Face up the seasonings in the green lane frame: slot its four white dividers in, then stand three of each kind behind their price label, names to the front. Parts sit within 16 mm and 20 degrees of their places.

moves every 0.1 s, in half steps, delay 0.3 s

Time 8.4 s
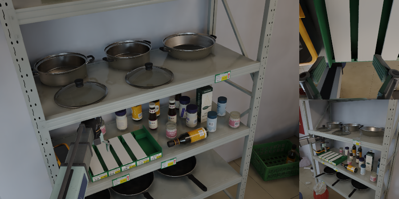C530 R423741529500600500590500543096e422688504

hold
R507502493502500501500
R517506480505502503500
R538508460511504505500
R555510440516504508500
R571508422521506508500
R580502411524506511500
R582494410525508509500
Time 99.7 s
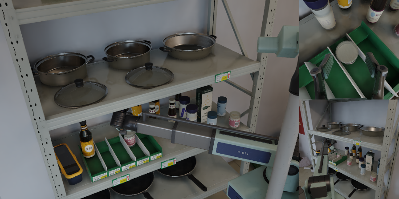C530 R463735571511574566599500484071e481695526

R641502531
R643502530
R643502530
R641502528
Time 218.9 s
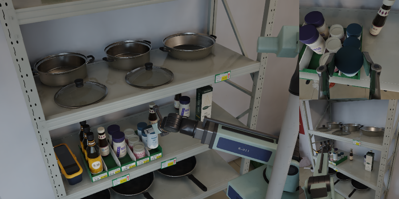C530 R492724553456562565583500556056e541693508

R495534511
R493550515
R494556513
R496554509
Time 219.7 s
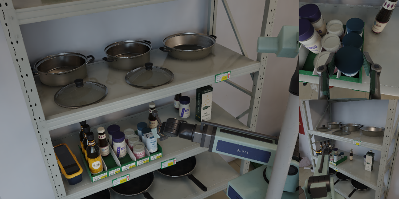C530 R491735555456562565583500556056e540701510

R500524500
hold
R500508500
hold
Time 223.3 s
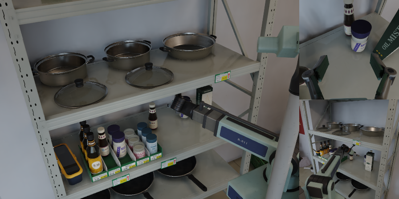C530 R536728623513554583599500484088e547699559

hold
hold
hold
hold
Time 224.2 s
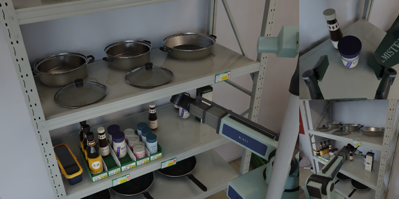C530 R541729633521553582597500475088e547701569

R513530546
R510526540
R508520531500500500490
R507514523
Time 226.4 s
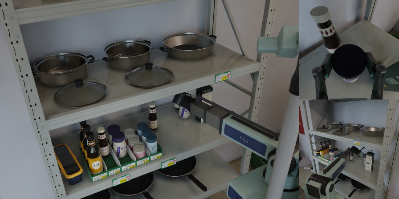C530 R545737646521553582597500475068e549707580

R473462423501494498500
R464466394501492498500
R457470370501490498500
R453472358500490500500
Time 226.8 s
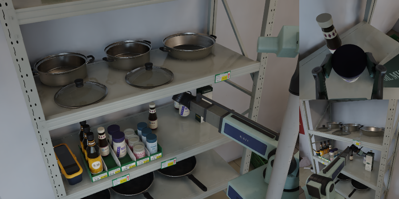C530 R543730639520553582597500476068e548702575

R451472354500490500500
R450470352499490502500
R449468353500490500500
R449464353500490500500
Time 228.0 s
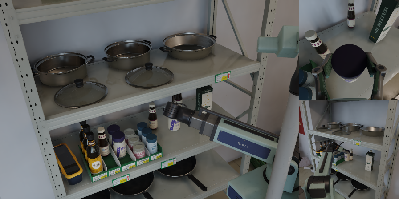C530 R519712575508553584600500491068e538687520

R396452391500492500500
R381466400
R369478411500494500500
R361488420500494500500
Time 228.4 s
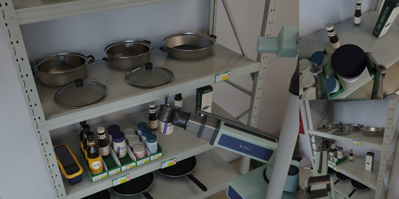C530 R508704559505553585600500494068e529680505

R356500429
R354510435499494502500
R354524442
R359540450499494502500
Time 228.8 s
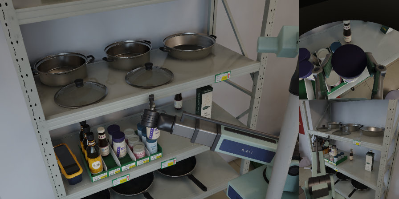C530 R488702546503553585600500497068e511677495

R372560463
R389580477500496500500
R418582490
R448576500
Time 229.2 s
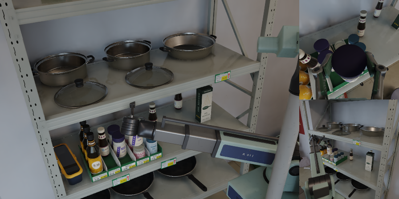C530 R467707538500553585600500499068e491681489

R472552503
R489528502
hold
hold
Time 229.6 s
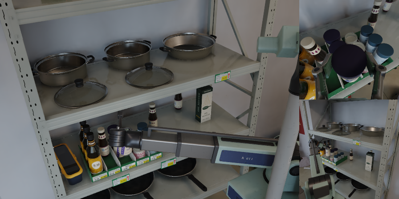C530 R456718537500553585600500500068e481691488

hold
R497516505
R495534511
R493550515
R493556515
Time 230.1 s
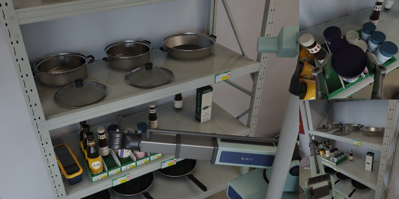C530 R456720538500553585600500500068e481692488

R496556509
R497550505
R499544502
R500536500
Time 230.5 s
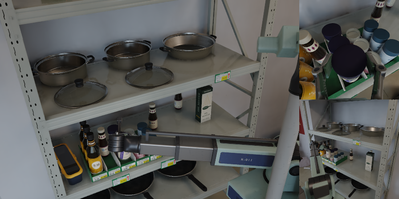C530 R455727540500553585600500500068e480699490

R500528500
R500524500
hold
hold
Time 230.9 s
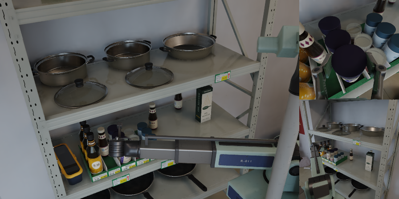C530 R455734540500553585600500500068e480705490

R501502498
hold
hold
R500502500498500499510
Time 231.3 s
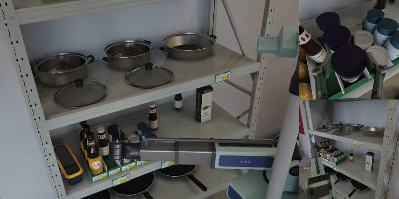C530 R455736540500553585600500500068e480706490

hold
hold
hold
R501492491
R501480477
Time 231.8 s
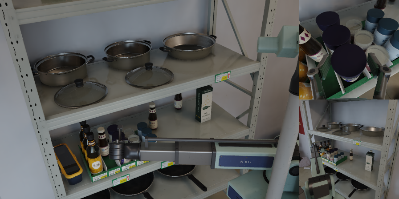C530 R455736540500554584600500500078e480706490

R500462460
R501448446
R507446452
R514454474502498501500
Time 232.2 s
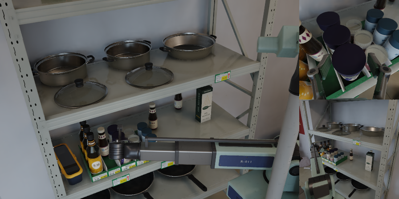C530 R455733537500554584600500501078e480704488

R527464513504496500500
R543474556506494502500
R557480589509492501495
R567480610509492501500
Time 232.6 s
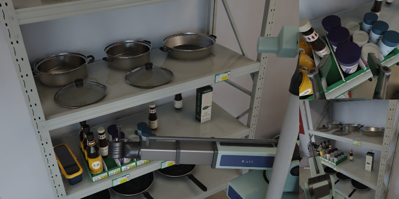C530 R456727532499553585600500501078e482698483

R573482620510490499491
R573480623510490499500
R575482624512490500496
R577482625511490502500
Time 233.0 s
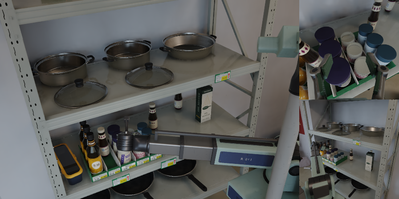C530 R467723549495549587600500506069e493697495

R577482625511490502500
R577480625511490502500
R577482625512490500500
R577484625513490501500
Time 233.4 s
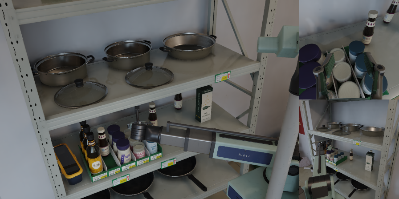C530 R477721566490545589599500511065e506698510

R572490625515490502497
R567500621517492504497
R554512608519494503497
R537522588519498503500
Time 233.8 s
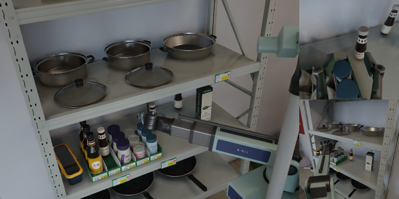C530 R489718588485538591599500517065e519698524

R522524559518500502500
R510520533
R503510514506500502500
hold
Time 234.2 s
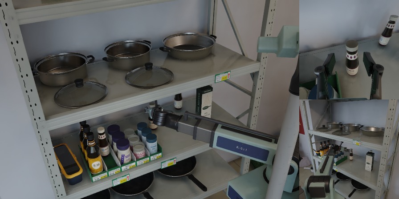C530 R495721600483530594598500518062e527704535

hold
hold
R498506522
R496512543
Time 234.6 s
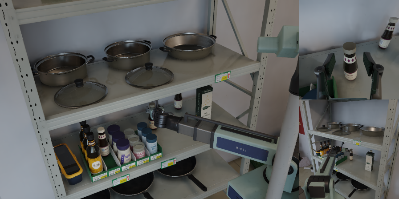C530 R495722602483528594598500518062e527707536

R493518559
R491518563
R490516556
R491514547500500500484
R494510532
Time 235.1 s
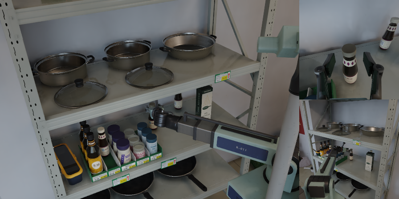C530 R494724609483528595598500518062e526708542

R497506519
hold
hold
hold
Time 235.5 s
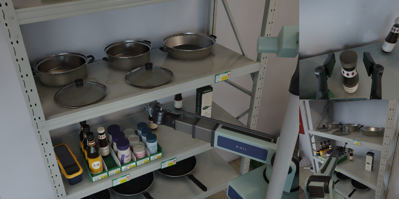C530 R493726615483528595598500518048e524710548

R500500500500500500460
R500500500500500500460
R500500500500500500465
hold
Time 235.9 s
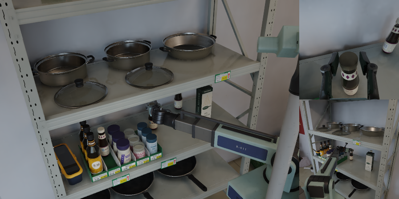C530 R493726615483528595598500518035e524710548

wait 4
R500482500
R500466496
R507452481
R514452459
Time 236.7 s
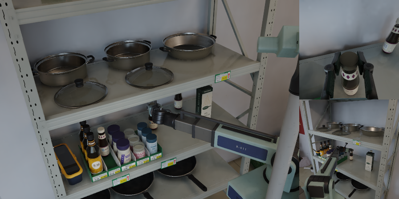C530 R493725615483528594598500518035e524710548

R526454426502502501500
R535460397502504501500
R543462373502506501500
R548462362
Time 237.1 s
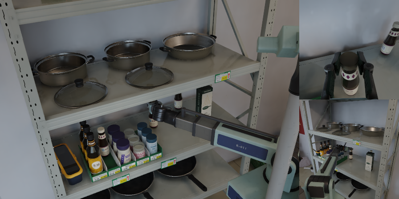C530 R495719611483528594598500518035e526704544

R548464355501506498500
R546466354500506500500
R544466353500506500500
R542466353
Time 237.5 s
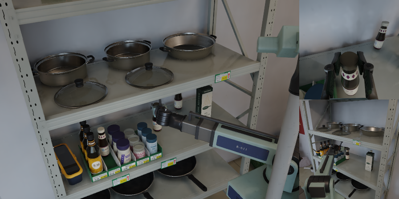C530 R501714591485527595599500515035e532700526

R532466350
R519468348500498500500
R493472351500492500500
R466476357500484500500
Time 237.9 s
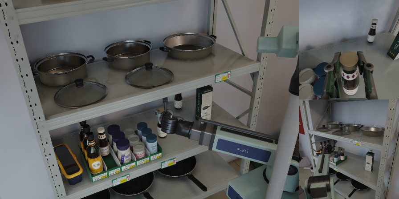C530 R508708566487528595599500513035e539696507

R433482371500476500500
R404488384500468500500
R379492399500462500500
R366496409502458501500
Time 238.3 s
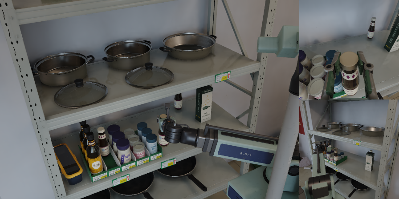C530 R505705547482528594598500519035e540693490

R358500418502456501500
R354502423500456500500
R351504433500456500500
R346506440500454500500
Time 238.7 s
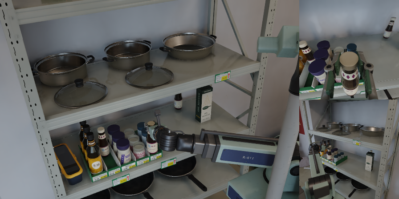C530 R487704532463527589592500538035e532693481

R343508456500454500500
R341508477500452500500
R349508510500452500500
R360510541500456500500
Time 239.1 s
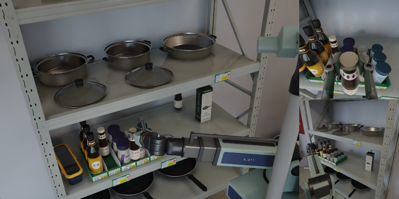C530 R461706522442528577580500560035e521693478

R382510574502460501500
R401510596502468501500
R426508597502476501500
R448506585500482500500
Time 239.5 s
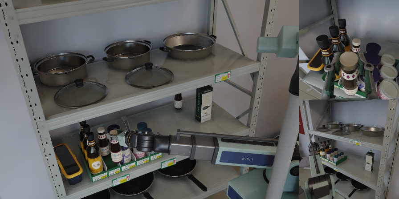C530 R443707526428528564566500575035e508694488

R471502557
hold
hold
hold
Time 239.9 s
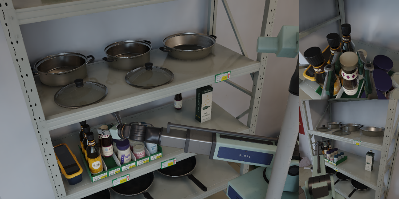C530 R432709540421528555557500582035e502695503

hold
hold
R499502502
R500516504
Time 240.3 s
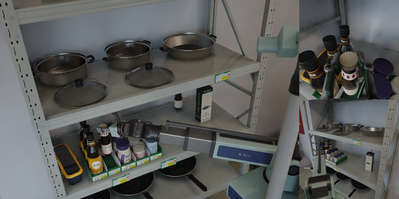C530 R432709541421528554557500582035e502695505

R497534508
R496550509
R495556511
R495554508
R498548506
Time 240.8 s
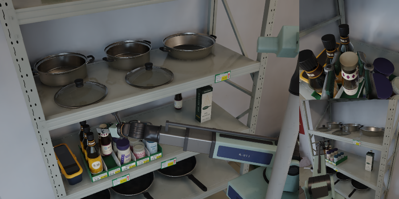C530 R432711541421528555557500582035e501699506

R498542503
R501534503
R501530503
R501522503
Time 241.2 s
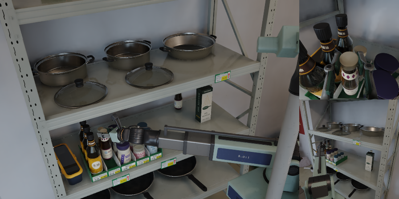C530 R431720543421528555557500582035e501705507

R499514502
hold
R500502500
hold
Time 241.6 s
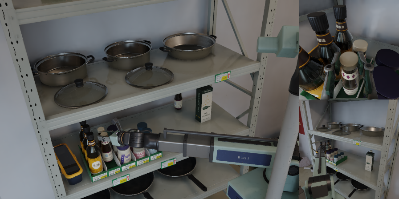C530 R431724543421528555557500582035e500709507

hold
R500502500500500500511
hold
hold
hold
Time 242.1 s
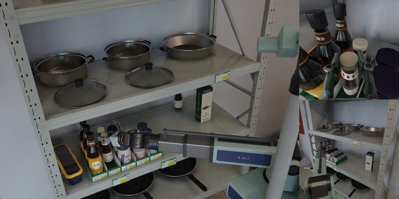C530 R431725543421528555557500582035e500709507

R509494494
R522484483
R541474474
R557466467
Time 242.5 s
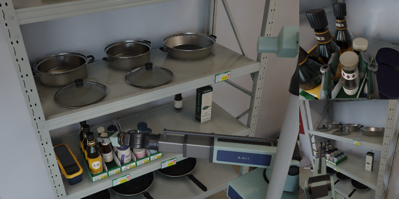C530 R431725543421528555557500582046e500709507

R571466479498504499500
R583472503498508499500
R595482537497512498500
R605488570498518496500
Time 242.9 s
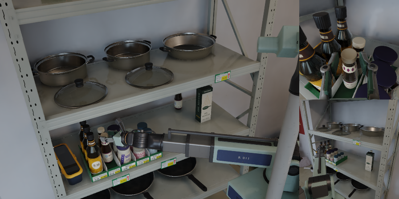C530 R438721539421528555557500582046e508706503

R607488592498520496504
R606488608498522496500
R600490619498522496506
R594492624497522498500
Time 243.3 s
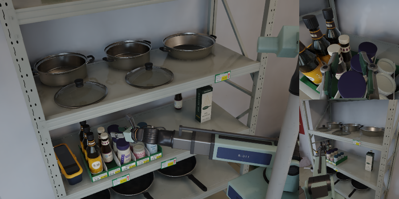C530 R453718547426530560563500578046e519703507

R592494628498524499503
R592496628498524499500
R593500629501524498500
R594502627501524498500
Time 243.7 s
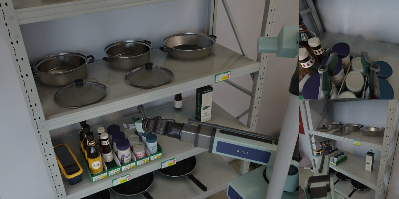C530 R468717565433532567571500570055e529701518

R596504625500524500505
R597506624502524501500
R597506624502524501500
R597508624502524501503
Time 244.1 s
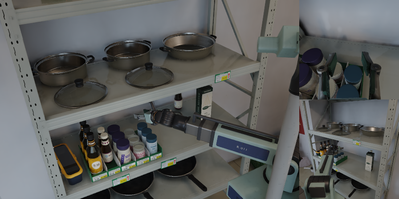C530 R483717587443532576580500560060e537701530

R597508624502524501500
R597508624503524502500
R599510623503524502500
R599510623503524502500
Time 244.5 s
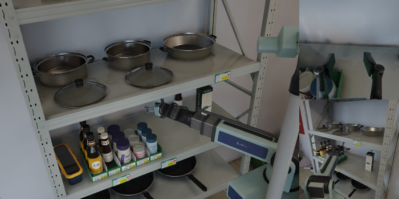C530 R498718605452531582587500550063e544702542

R598510622502524501500
R598508622503524499500
R598508622503524499500
R599508623503524499500
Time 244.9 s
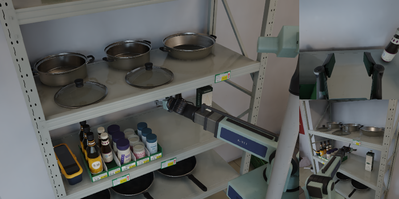C530 R513720624462530588592500539063e551704555

R599508620502524501500
R595508618502524501500
R585508604502522501500
R570508587503518499500
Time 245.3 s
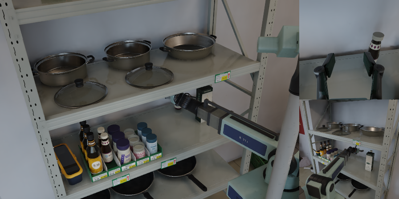C530 R526721640472529592596500529063e558705569

R551504561503512499500
R530502536
R514500516500504500500
hold
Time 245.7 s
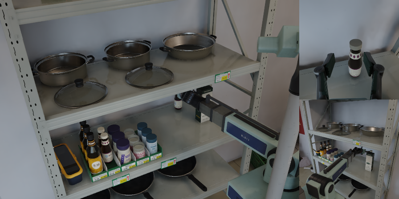C530 R537722655481528594598500520063e563707581

hold
hold
hold
R496506521
